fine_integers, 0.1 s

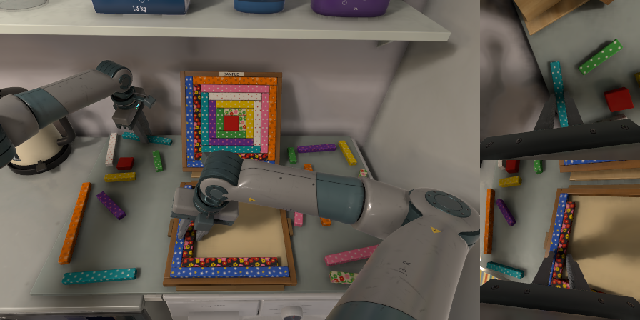R 490 -142 893, 13 32 -94, 5 -95 -32, 32. L 869 54 884, 25 -6 -97, -95 20 -25, 22. Base. Camera 129 -243 1492, 72 -2 -70, -1 -100 2
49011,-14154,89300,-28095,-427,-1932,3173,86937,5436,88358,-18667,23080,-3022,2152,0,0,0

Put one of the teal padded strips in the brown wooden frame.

48994,-14172,89241,-28082,-489,-1904,3672,86966,5401,88316,-18681,23068,-2993,965,-21,10,-2
